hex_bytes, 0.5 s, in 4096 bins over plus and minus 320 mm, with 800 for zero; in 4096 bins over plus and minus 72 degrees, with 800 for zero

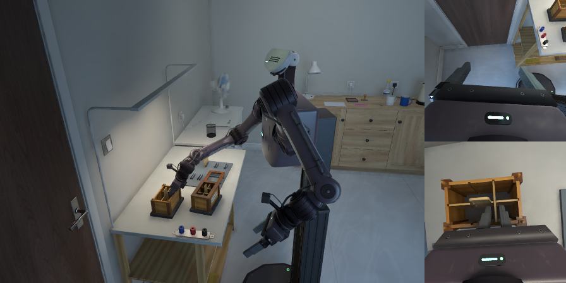R -273 966 1466, -51 85 15, 26 -1 96, 18. L 98 678 745, -66 73 18, 35 8 93, 110. Base. Camera 1055, -2 41 91, 100 4 0

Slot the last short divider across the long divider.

8A884B6E07D87FE83CD5C800800800800800800000800800800
